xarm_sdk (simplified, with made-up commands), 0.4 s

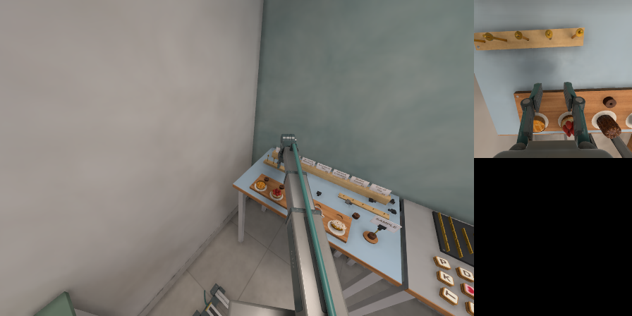R 845 -15 103, 11 -6 -99, -51 -86 0, 39. Base. Camera 40 181 794, 78 10 -62, 13 -99 0
arm.set_servo_cartesian([845.4, -14.8, 102.8, -180.0, -7.4, -30.6])
arm.set_gripper_position(345)
base.move(0.0, 0.0, 0.0)

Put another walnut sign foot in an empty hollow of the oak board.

arm.set_servo_cartesian([900.1, -141.6, 122.6, -180.0, -4.3, -30.5])
base.move(-0.1, -0.1, 0.0)
